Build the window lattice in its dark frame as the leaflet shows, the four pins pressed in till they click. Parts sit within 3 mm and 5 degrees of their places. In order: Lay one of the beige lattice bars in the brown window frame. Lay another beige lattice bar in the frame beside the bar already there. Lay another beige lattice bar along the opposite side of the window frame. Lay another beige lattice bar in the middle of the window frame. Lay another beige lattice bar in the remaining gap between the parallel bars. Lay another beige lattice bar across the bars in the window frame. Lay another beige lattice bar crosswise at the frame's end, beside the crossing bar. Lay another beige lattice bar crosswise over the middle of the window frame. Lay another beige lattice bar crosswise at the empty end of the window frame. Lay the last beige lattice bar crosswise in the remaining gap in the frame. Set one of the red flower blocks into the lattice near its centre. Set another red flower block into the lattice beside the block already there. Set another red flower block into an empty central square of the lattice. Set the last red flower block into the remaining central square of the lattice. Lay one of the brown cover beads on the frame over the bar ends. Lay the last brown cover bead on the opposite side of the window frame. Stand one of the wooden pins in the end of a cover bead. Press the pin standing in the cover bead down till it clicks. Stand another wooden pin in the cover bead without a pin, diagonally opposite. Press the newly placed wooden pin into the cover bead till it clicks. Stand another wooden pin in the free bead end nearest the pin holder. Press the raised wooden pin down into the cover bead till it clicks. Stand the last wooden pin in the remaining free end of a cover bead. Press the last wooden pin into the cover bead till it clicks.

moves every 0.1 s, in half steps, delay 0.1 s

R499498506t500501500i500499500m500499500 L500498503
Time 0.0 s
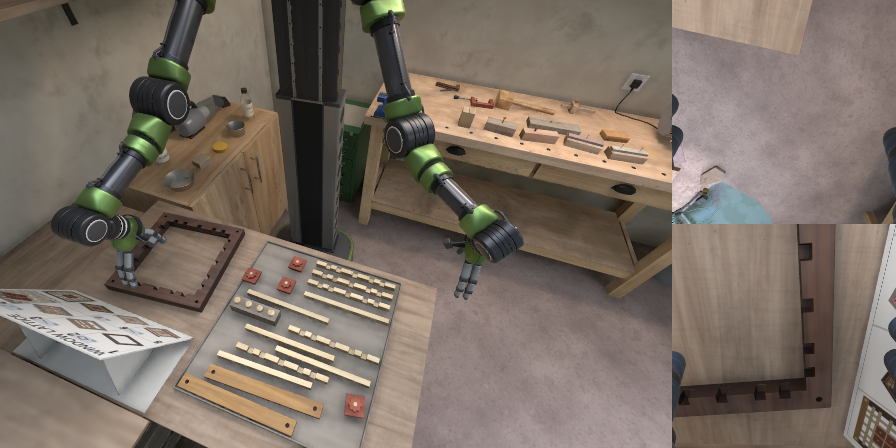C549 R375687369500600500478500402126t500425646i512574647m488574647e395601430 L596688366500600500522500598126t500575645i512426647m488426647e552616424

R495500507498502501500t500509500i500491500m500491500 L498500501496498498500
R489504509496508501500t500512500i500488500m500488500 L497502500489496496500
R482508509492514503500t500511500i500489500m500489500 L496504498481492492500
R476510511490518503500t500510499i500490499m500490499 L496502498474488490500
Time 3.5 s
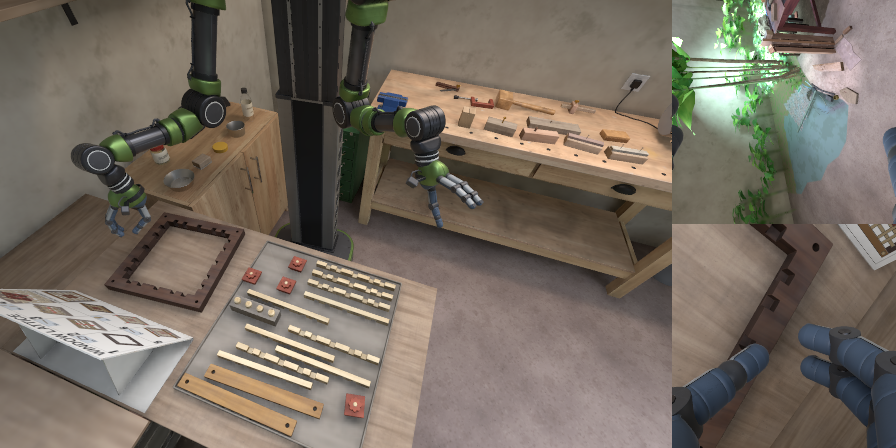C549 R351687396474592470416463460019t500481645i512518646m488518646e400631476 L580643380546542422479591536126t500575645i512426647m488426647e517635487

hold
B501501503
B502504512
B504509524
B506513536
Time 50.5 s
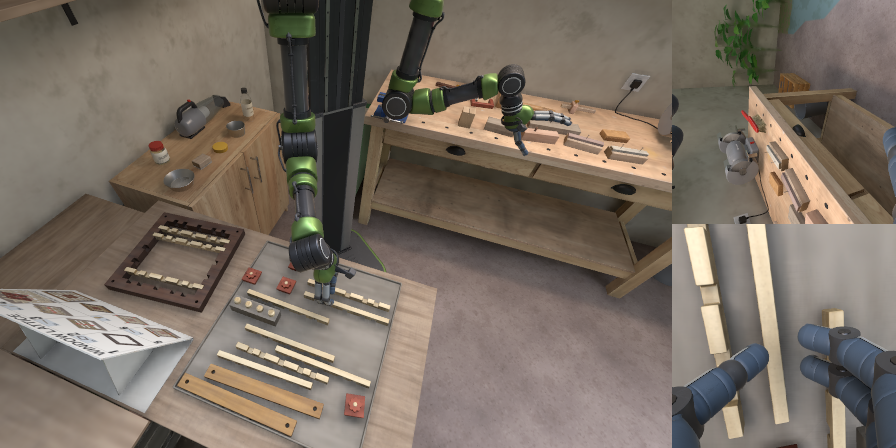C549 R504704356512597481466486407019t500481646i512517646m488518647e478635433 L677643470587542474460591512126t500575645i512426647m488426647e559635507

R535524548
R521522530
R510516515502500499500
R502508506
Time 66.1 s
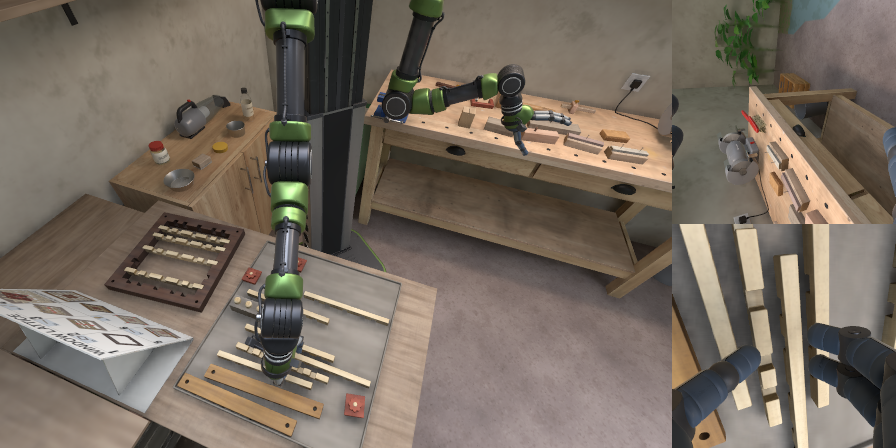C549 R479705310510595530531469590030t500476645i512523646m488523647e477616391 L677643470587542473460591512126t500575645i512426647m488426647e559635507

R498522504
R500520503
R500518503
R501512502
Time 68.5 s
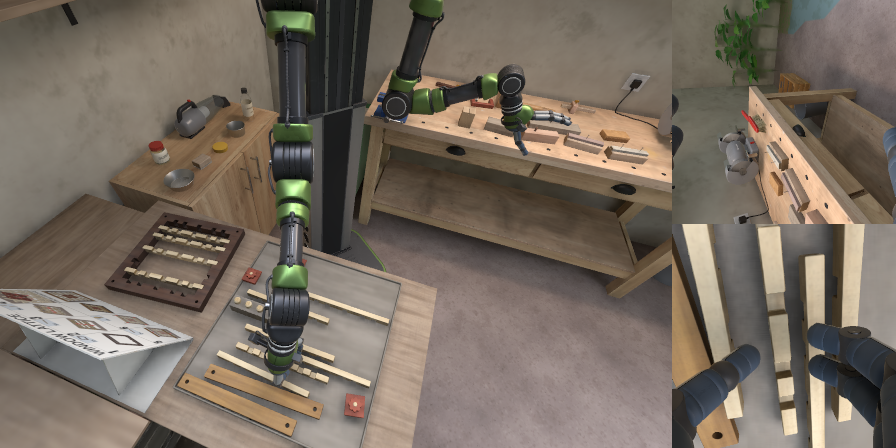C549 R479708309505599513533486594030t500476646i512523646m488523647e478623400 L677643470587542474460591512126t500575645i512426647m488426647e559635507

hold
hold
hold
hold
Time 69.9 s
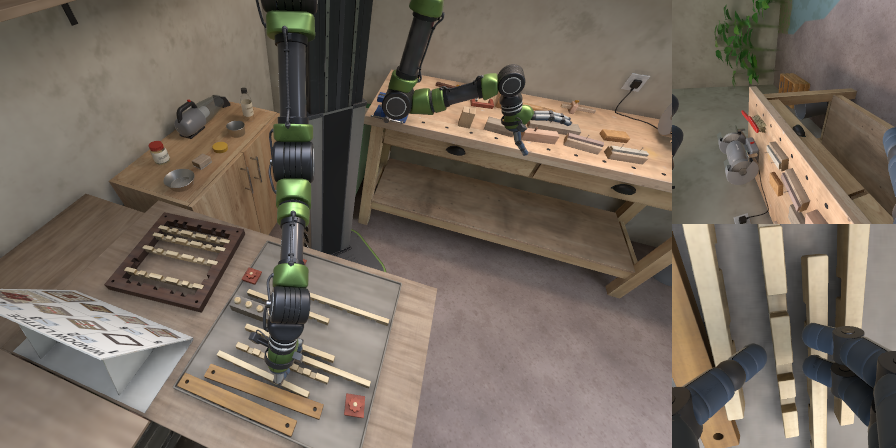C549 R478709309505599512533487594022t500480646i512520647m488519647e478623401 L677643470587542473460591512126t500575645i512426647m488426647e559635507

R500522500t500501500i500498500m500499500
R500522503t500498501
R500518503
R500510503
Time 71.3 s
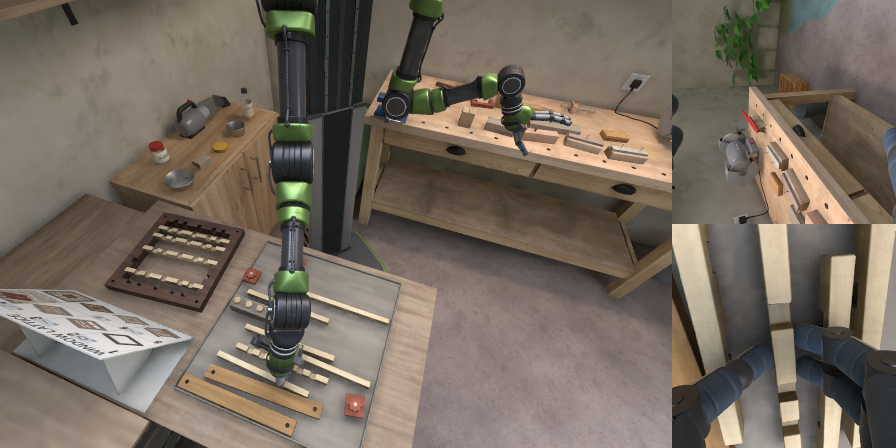C549 R478715308505599512533487594012t500485646i512514648m488514647e478621397 L677643470587542473460591512126t500575645i512426647m488426647e559635507

Rt500523487i500481490m500481491
Rt500531481i500475487m500476488
Rt500529482
R500496503t500528483m500476488
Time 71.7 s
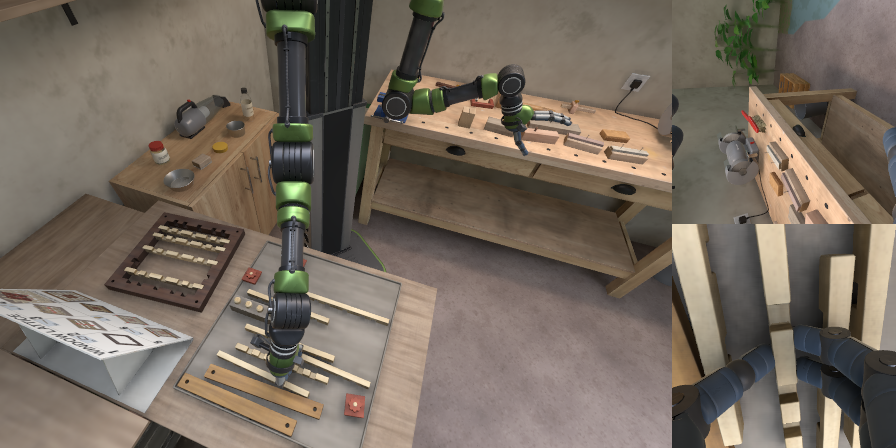C549 R478715309505599512533488594008t500488644i512512646m488512646e478621397 L677643470587542473460591512126t500575645i512426647m488426647e559635507

R500482503t500528484
R498464504501502502500t500527484
R492440506501506502500
R483424514500514500500
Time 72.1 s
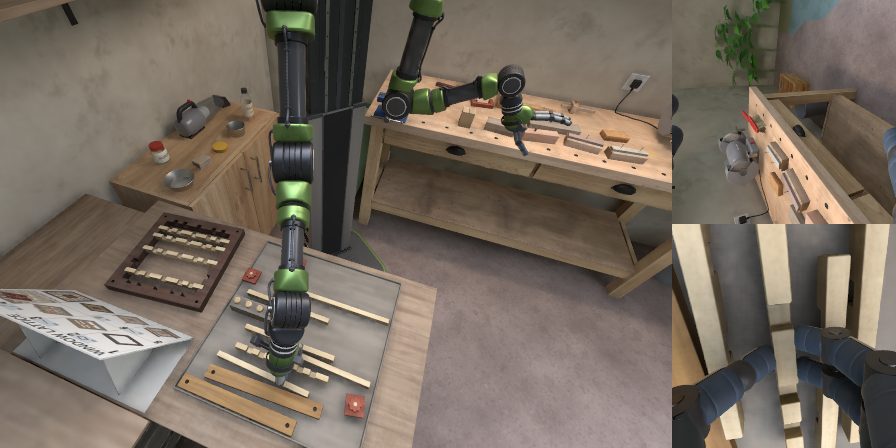C549 R478713309504599512533488594008t500488644i512512646m488512646e478622399 L677643470587542473460591512126t500575645i512426647m488426647e559635507

R462424530500530500500
R442436543500548500500
R427460552500558500500
R422482556502564499500
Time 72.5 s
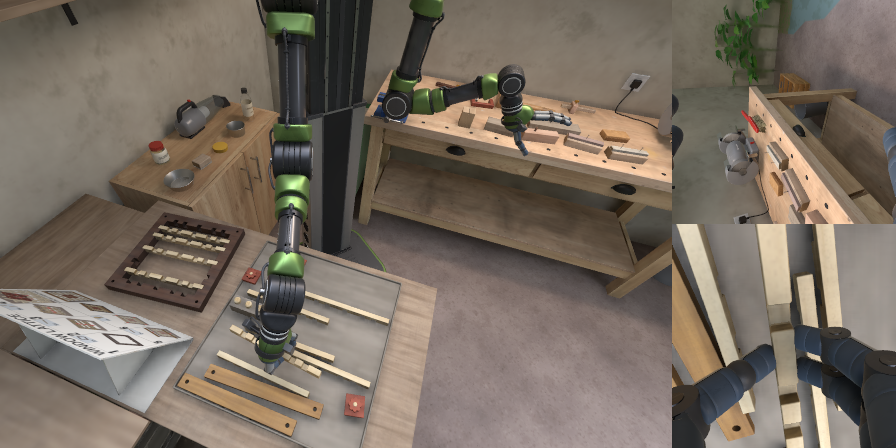C549 R473701312506599511547488587007t500488644i512512646m488512646e477626407 L677643470587542473460591512126t500575645i512426647m488426647e559635507

R419494558502564499500
R420498557503564500500
R420500557501564502500
R420500557501564502500
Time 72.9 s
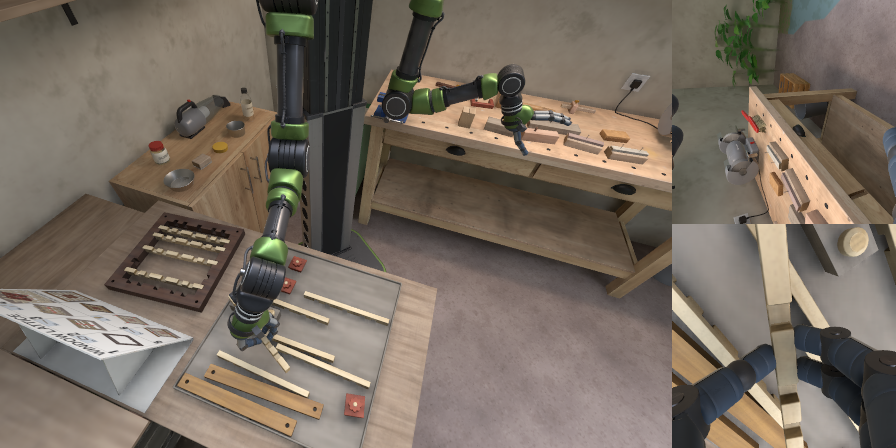C549 R459698322511599508576487563007t500488644i512512646m488512646e473629414 L677643470587542473460591512126t500575645i512426647m488426647e559635507

R420500557501564502500
R420498557500564500500
R420498557500564500500
R420498557502564499500
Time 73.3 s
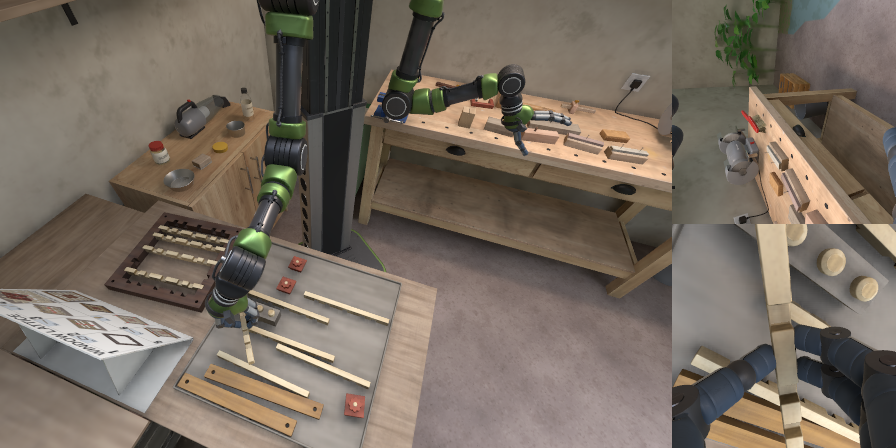C549 R445699331513599503595487530007t500488644i512512646m488512646e471631419 L677643470587542473460591512126t500575645i512426647m488426647e559635507

R420498557503564500500
R422498556503564500500
R423498558501564502500
R423498558500564500500
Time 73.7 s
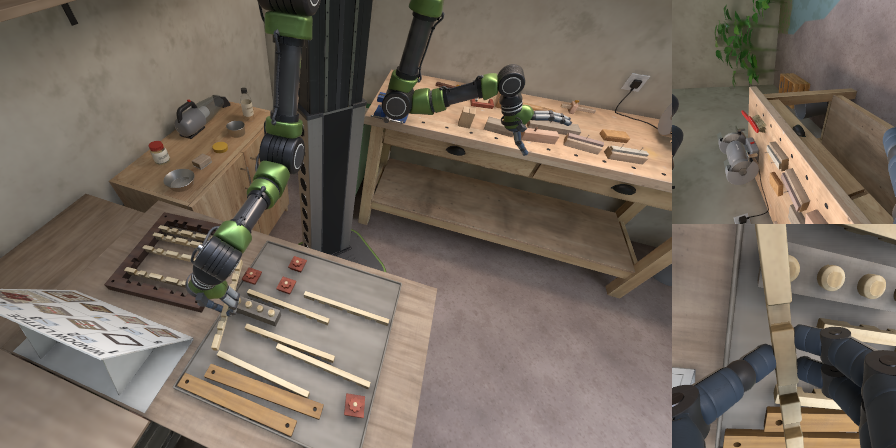C549 R431699341514599499599486491007t500488644i512512646m488512646e468632422 L677643470587542473460591512126t500575645i512426647m488426647e559635507

R422498559500564500500t500527485i500475487m500475487
R420498557500564500500
R420498557500564500500
R422500556500564500500
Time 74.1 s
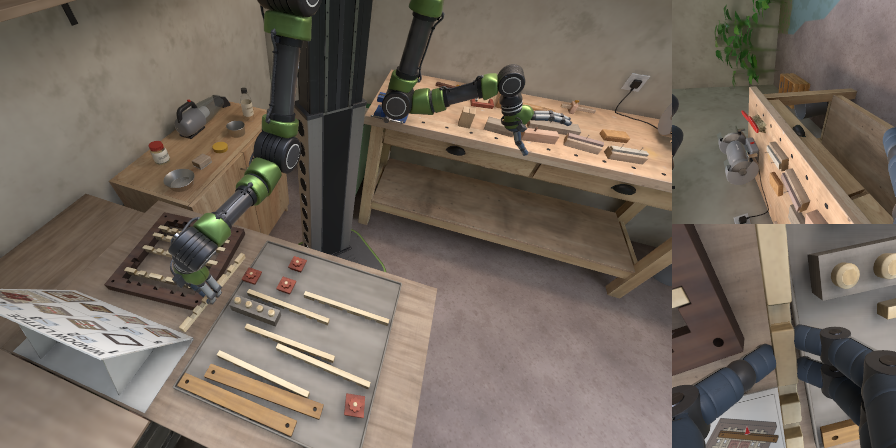C549 R418698350512599493588486454007t500488644i512512646m488512646e464631423 L677643470587542473460591512126t500575645i512426647m488426647e559635507

R422500556500564500500
R422498556501564502500
R422498559502564499500
R422498559502564499500
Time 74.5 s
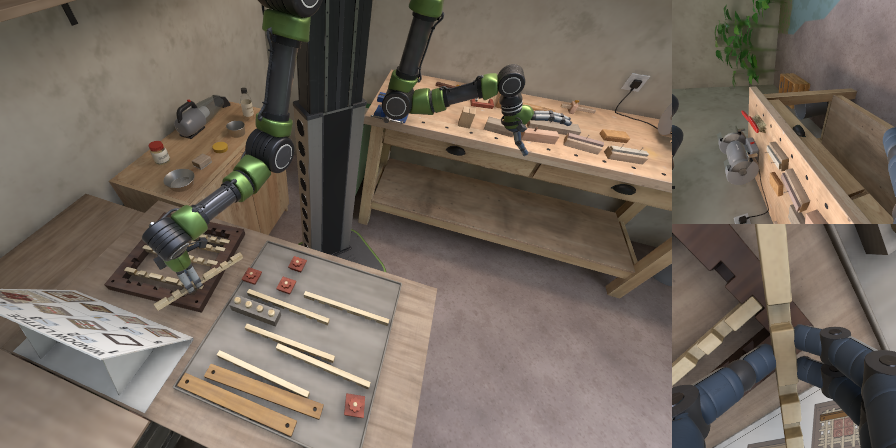C549 R404699359509599489564485424007t500488644i512512646m488512646e459631423 L677643470587542473460591512126t500575645i512426647m488426647e559635506

R422498559500564500500
R423498558500564500500
R423498558500564500500
R423498558500564500500
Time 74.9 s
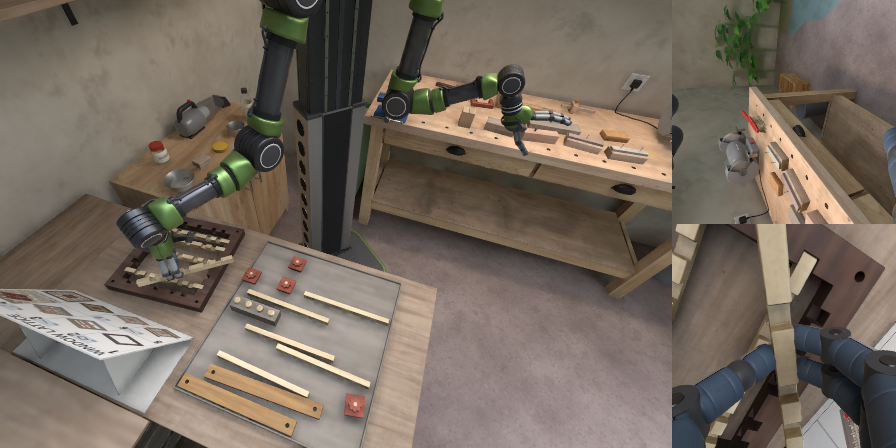C549 R390699369505599486530485406007t500488644i512512646m488512646e452629422 L677643470587542473460591512126t500575645i512426647m488426647e559635506

R426502555500560500500
R433510550500556500500
R445526540500546500500
R458540530501536502500
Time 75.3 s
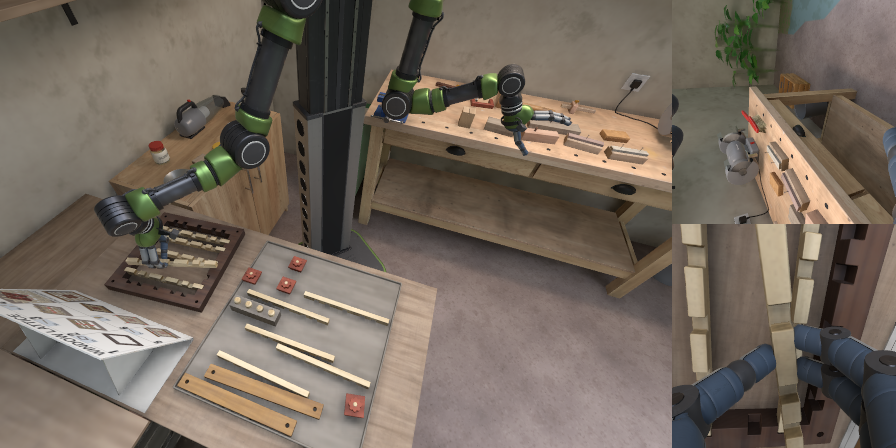C549 R377700378500599485494485401007t500488644i512512646m488512646e443625421 L677643470587542473460591512126t500575645i512426647m488426647e559635506

R478542520
R489532511500510500500
Rt500526486i500474486
hold
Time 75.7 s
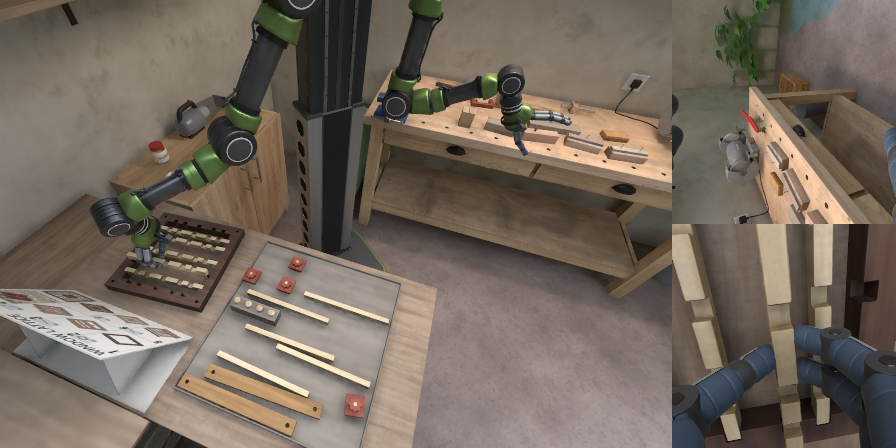C549 R371706382497599486478486403007t500488644i512512646m488512646e436622420 L677643470587541473460591512126t500575645i512426647m488426647e559635506

hold
hold
R501500502
R500502500
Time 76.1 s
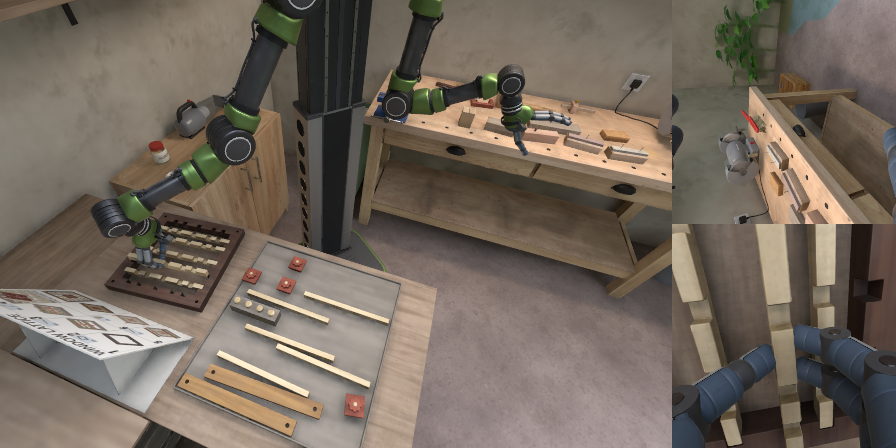C549 R371707382497599486478485404008t500488644i512512646m488512646e436622420 L677643470587542473460591512126t500575645i512426647m488426647e559635506

R502506499502502499500
R502508499
R501510502
R502510503
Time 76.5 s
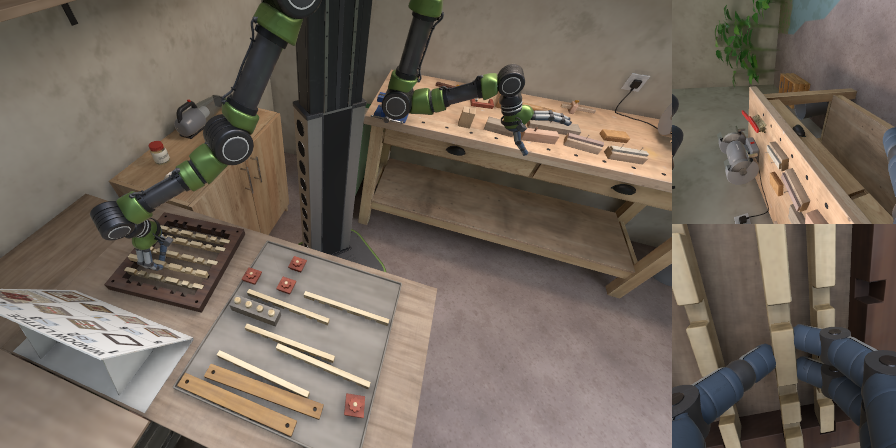C549 R371709381497599486477486404008t500488644i512512646m488512646e435621419 L677643470587542473460591512126t500575645i512426647m488426647e559635507

R502510503
R502510503
R501510502
R501510502
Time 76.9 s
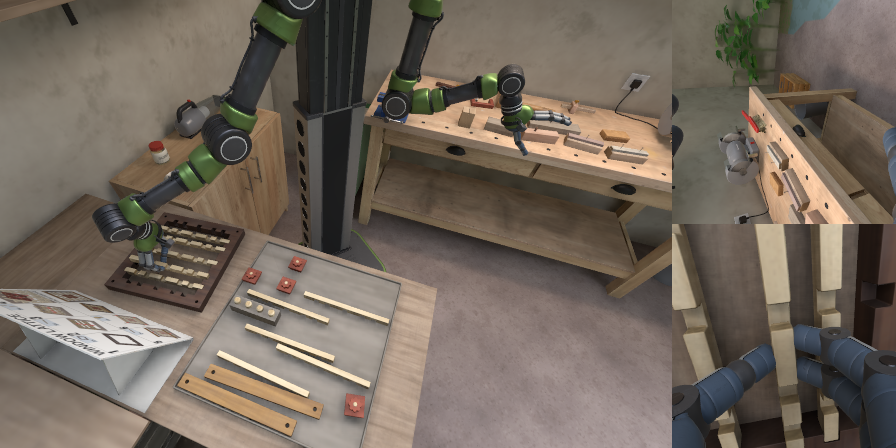C549 R371711382498599487477486404008t500488644i512512646m488512646e434620418 L677643470587542473460591512126t500575645i512426647m488426647e559635507

R501512502
R500512503
R500512503
R500510503
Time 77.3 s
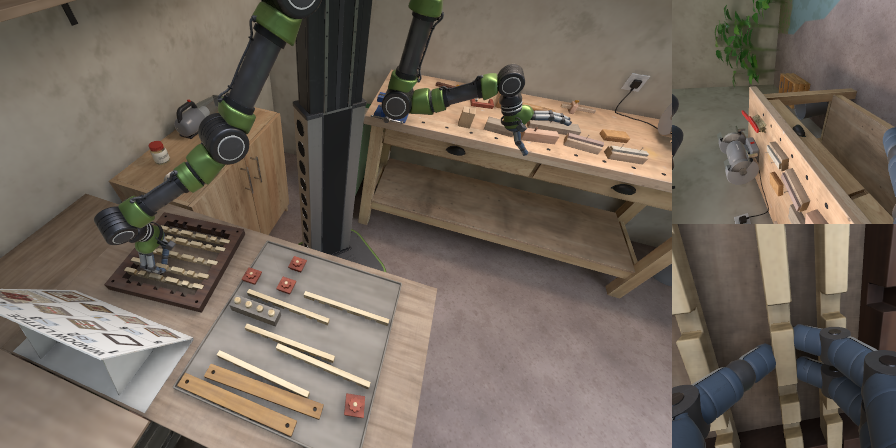C549 R371713382498599487477486404008t500488644i512512646m488512646e432619417 L677643470587542473460591512126t500575645i512426647m488426647e559635507

R502508503
hold
hold
hold
Rt500514494i500486494m500487494
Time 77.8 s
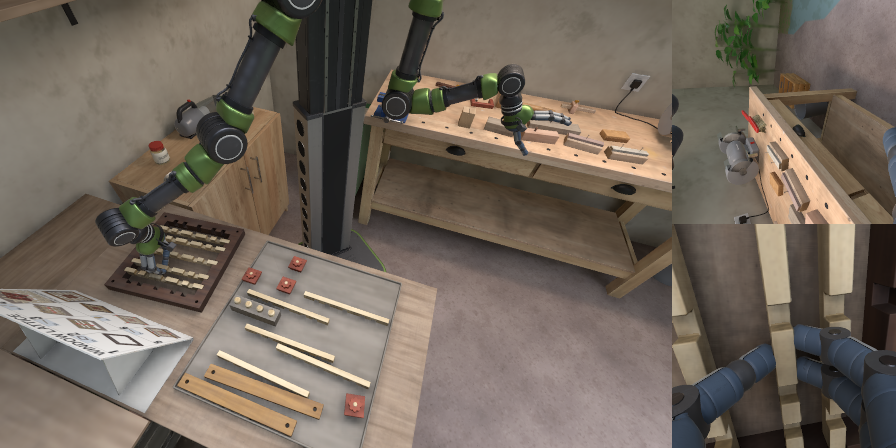C549 R371714382497599486477486404008t500488644i512512646m488512646e431618417 L677643470587542473460591512126t500575645i512426647m488426647e559635507

R501500502t500499500i500499500m500499500
Rt500498500i500501500m500501500
Rt500498500i500503500m500503500
Rt500498500
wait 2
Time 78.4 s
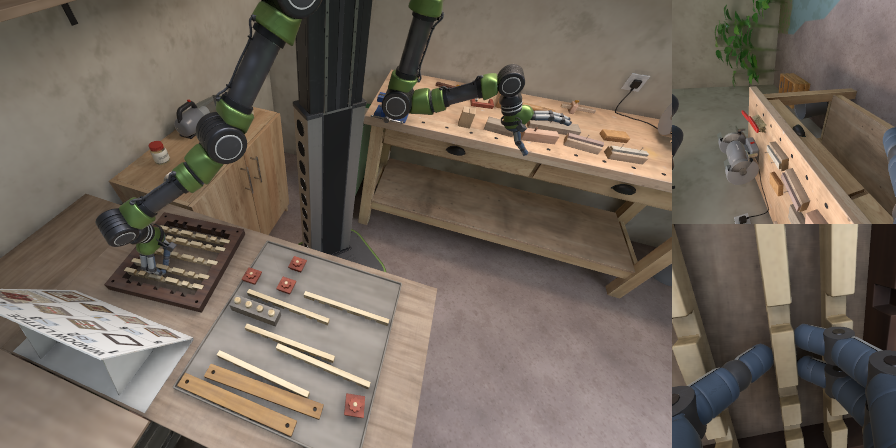C549 R371715382498599487477486404014t500484644i512515646m488515646e431618416 L677643470587542473460591512126t500575645i512426647m488426647e559635507

Rt500501500i500501500m500501500
R501496502
R501492502i500501500m500501500
R501482502
R501470502
R510454500500494500500
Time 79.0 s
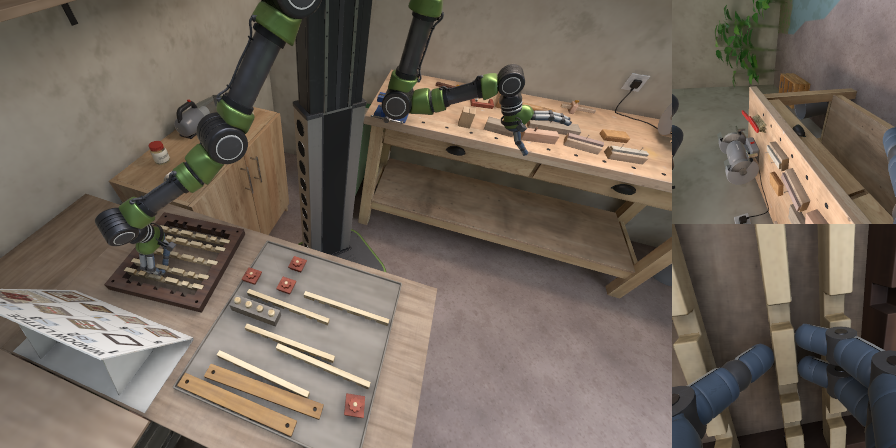C549 R371714382498599487477486404014t500485644i512516646m488516646e432619417 L677643470587542473460591512126t500575645i512426647m488426647e559635507

R526440497500484500500i500501500
R558444490500468500500t500498500m500501500
R593464483500448500500i500502500
R621486476500432500500t500497501
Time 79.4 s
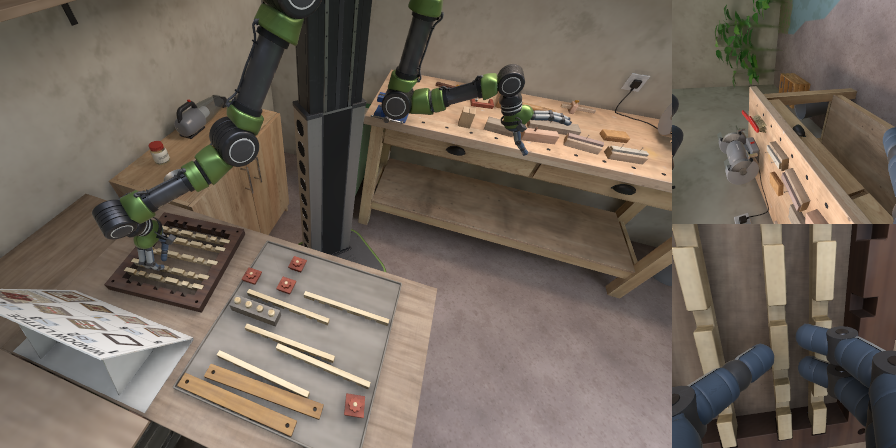C549 R375705381499599486485486402015t500485644i512516646m488516646e440624421 L677643470587541474460591512126t500575645i512426647m488426647e559635506

R633496472500422500500
R637498471500420500500t500498501
R637498471500420500500
R636500472500420500500
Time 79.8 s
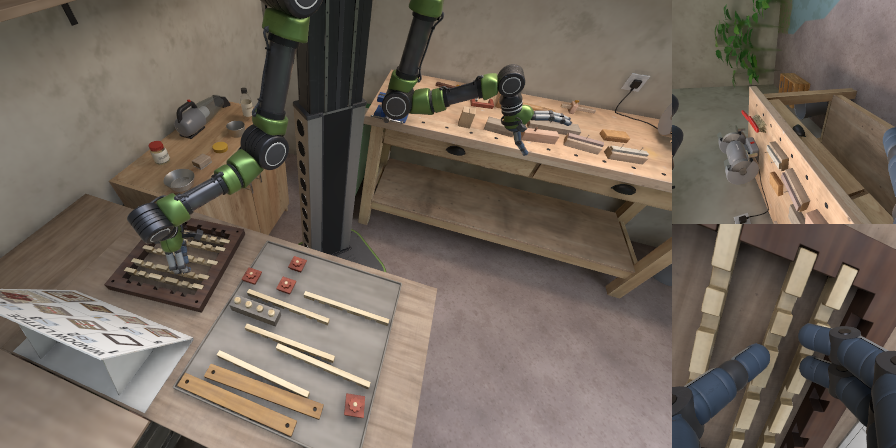C549 R396703376504599487527487405019t500482645i512518646m488517646e457632428 L677643470587542474460591512126t500575645i512426647m488426647e559635507

R635500471500420500500
R633500472500422500500
R635498471499422498500
R635500471499422498500
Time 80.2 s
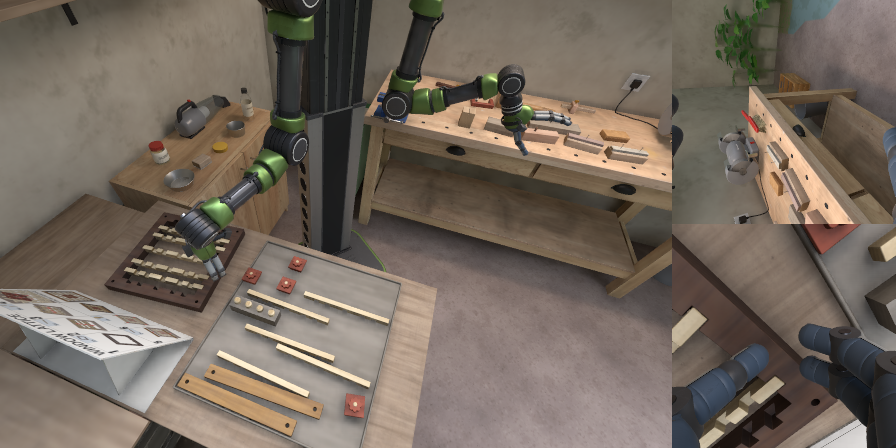C549 R420703371509599491568488428019t500481645i512518646m488517646e470635437 L677643470587542474460591512126t500575645i512426647m488426647e559635507

R635500471499422498500
R635500471499422498500
R635498471499420498500
R635500471499420498500
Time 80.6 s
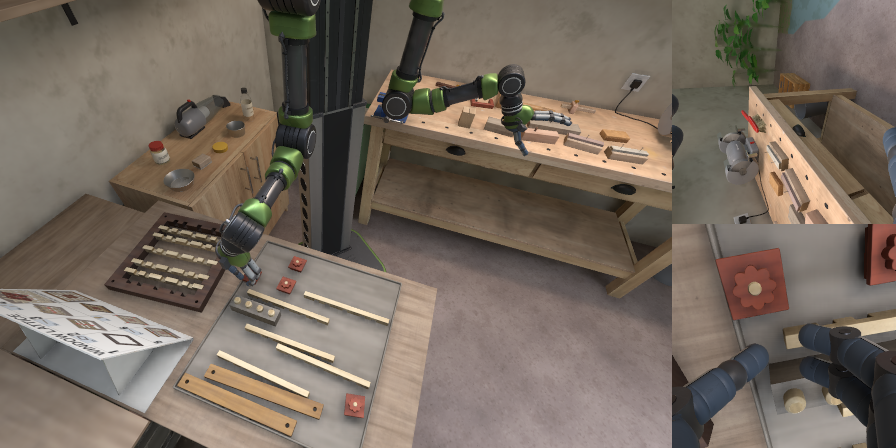C549 R444703365512599497594488467019t500481645i512518646m488517646e475636445 L677643470587542474460591512126t500575645i512426647m488426647e559635507

R636498470499422498500
R636500470499422498500
R636500470499422498500
R635500468499422498500
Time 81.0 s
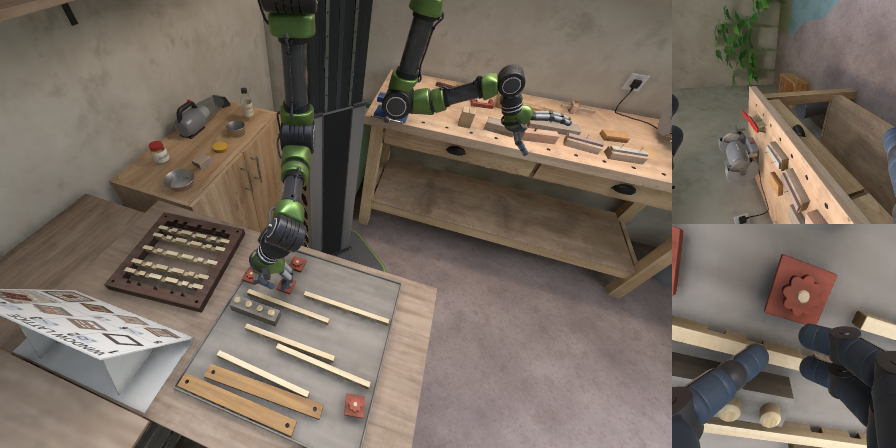C549 R468703360512599503598488514019t500481645i512518646m488517646e476636447 L677643470587542474460591512126t500575645i512426647m488426647e559635507

R636500470499422498500
R636498470500420497500
R636498470499420496500
R632498471499424496500
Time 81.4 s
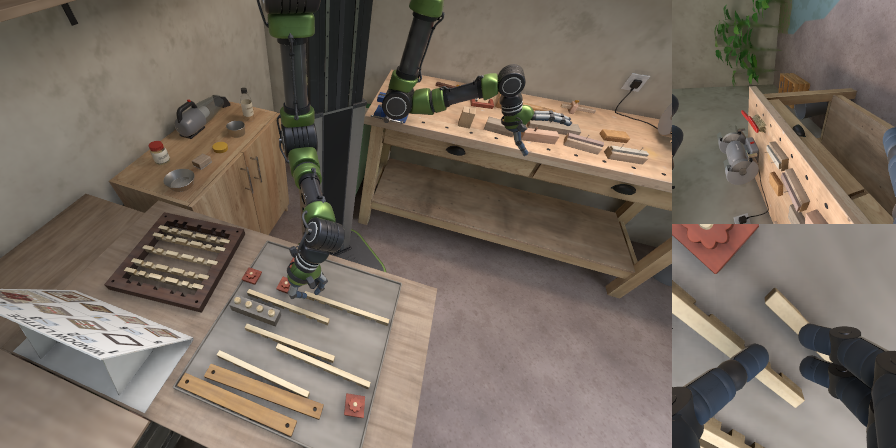C549 R491703355509599508581488558019t500481645i512518646m488517646e477635444 L677643470587542474460591512126t500575645i512426647m488426647e559635507

R626498470498428497500
R610506475499436498500
R590518478499448498500
R563528486500464497500
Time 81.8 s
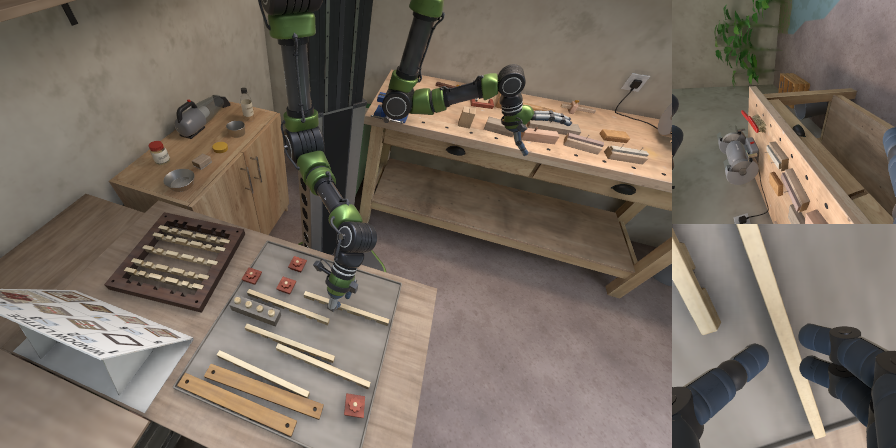C549 R513703351505599511548488587019t500481645i512518646m488517646e481635437 L677643470587542474460591512126t500575645i512426647m488426647e559635507

R535528493500480497500
R513522497
hold
hold
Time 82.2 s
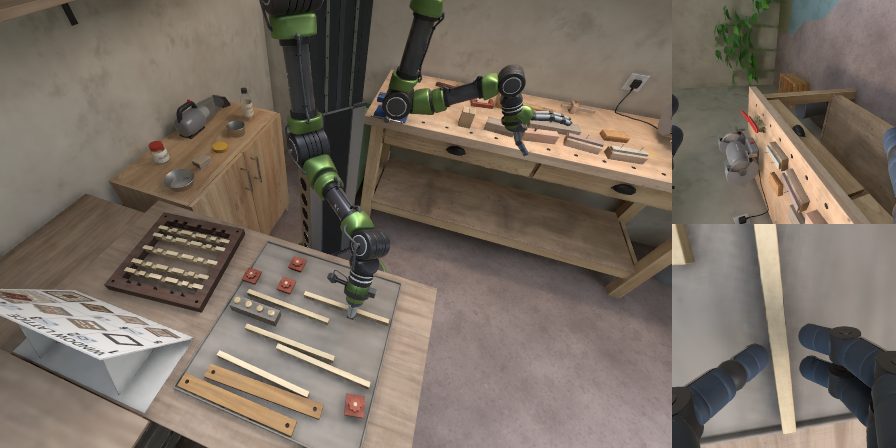C549 R522708349503599512532487594019t500481645i512518646m488517646e484634433 L677643470587542473460591512126t500575645i512426647m488426647e559635507

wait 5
R498500501
hold
hold
hold
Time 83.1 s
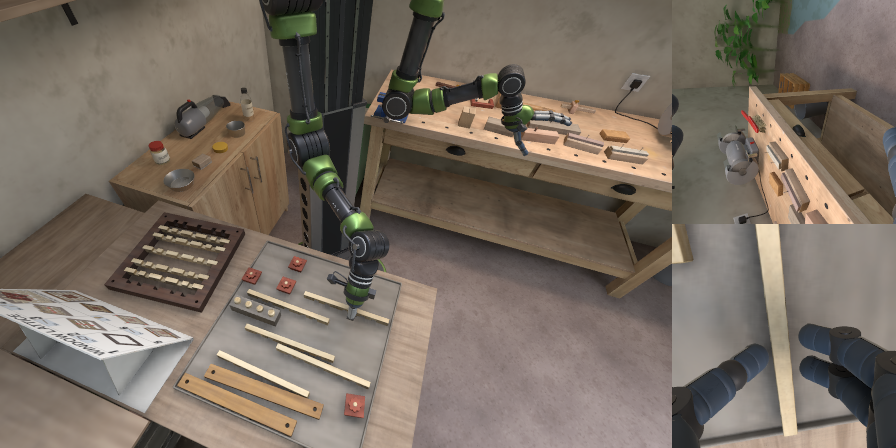C549 R522709348504599512533488594019t500481645i512518646m488517646e484634433 L677643470587542473460591512126t500575645i512426647m488426647e559635507

R498504501
R497512502
R497520502
R498524501
R498522501
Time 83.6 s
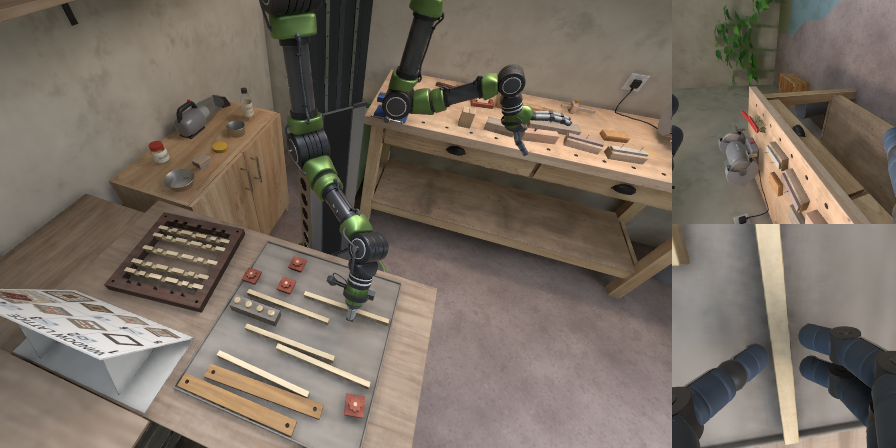C549 R521711349504599512533487594019t500481645i512518646m488517646e484634433 L677643470587542473460591512126t500575645i512426647m488426647e559635507

R498518501
R498512501
R498508501
hold
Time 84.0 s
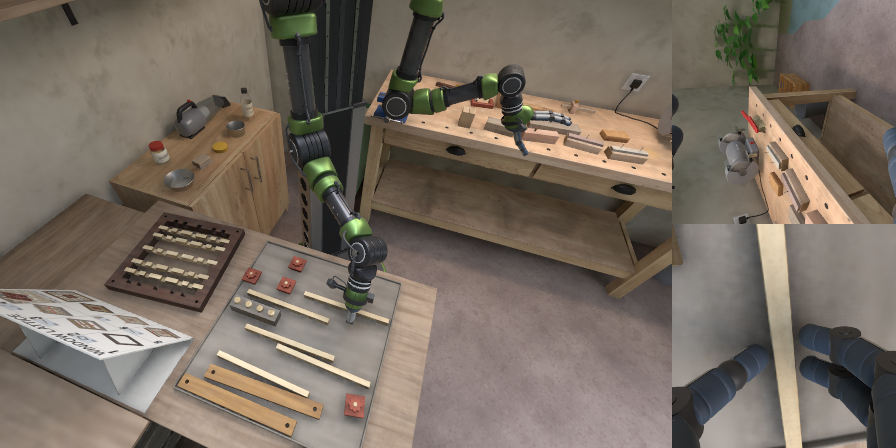C549 R521714348504599512532487594019t500481645i512518646m488517646e485634432 L677643470587542473460591512126t500575645i512426647m488426647e559635507

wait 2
Rt500504500i500496500m500497500
Rt500505500i500495500
Rt500505500m500496500
Rt500505500i500495500m500496500
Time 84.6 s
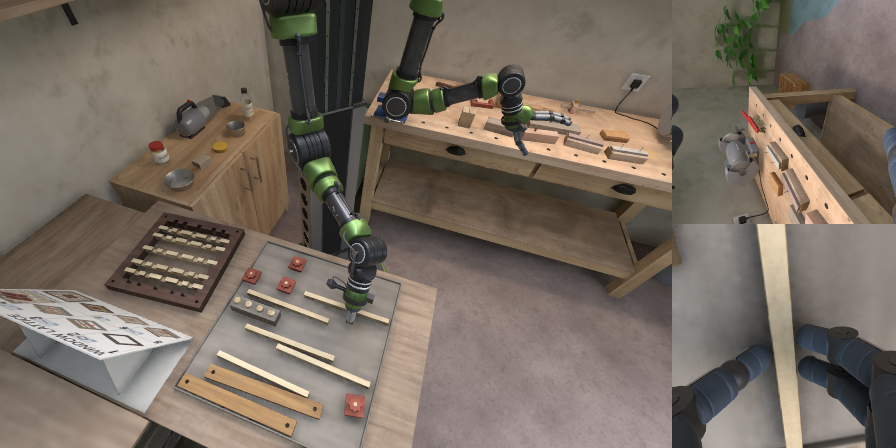C549 R521715348504599512533488594015t500484645i512516646m488515646e485634431 L677643470587542473460591512126t500575645i512426647m488426647e559635507

Rt500500499i500499500
Rt500506497i500495498m500496499
Rt500518491i500486494m500488495
Rt500529484i500478489m500480490
